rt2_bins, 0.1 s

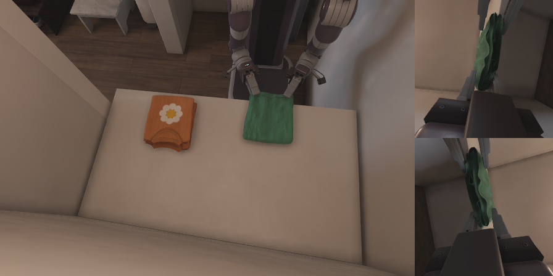R 437 -45 14, 90 43 -12, 13 0 99, 36. L 436 74 14, 90 -41 -12, -13 0 -99, 36. Base. Camera 952 -76 916, -32 -14 -94, -15 98 -9

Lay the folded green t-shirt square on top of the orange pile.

0 128 128 128 128 128 128 158 128 128 129 128 128 128 158 128 128 128
